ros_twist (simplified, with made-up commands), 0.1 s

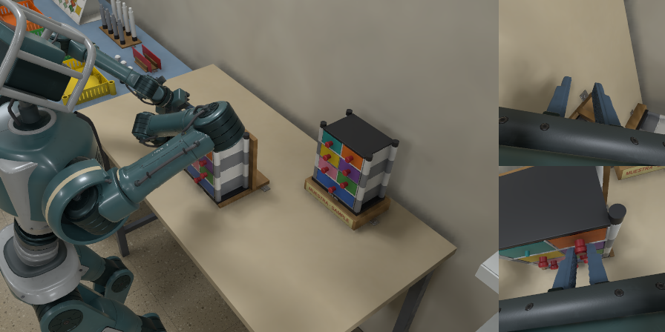R 418 -44 184, 69 -1 -72, -1 -100 1, 16. L 558 213 103, 67 -13 -73, 52 -62 59, 31. Base. Camera -139 -985 1088, 47 59 -66, 79 -61 2

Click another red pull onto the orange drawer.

right_twist: {linear: {x: 0.022, y: -0.004, z: 0.000}, angular: {x: 0.00, y: 0.00, z: 0.00}}
right_gripper: {position: 0.000}
left_twist: {linear: {x: 0.000, y: 0.000, z: 0.000}, angular: {x: 0.00, y: 0.00, z: 0.00}}
left_gripper: {position: 0.032}
cmd_vel: {linear: {x: 0.000, y: 0.000}, angular: {z: 0.00}}
